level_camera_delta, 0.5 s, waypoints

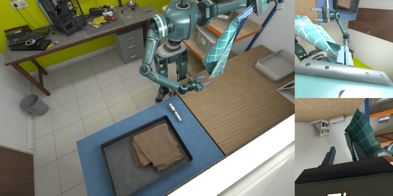R 398 803 667, 89 11 45, -45 -1 89, 54. L 471 404 755, -74 64 -21, -62 -77 -17, 2. Base. Camera 1021, -4 84 54, 100 4 0

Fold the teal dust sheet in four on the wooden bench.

R515501508500499500500 L500500500500500500499 B500500500
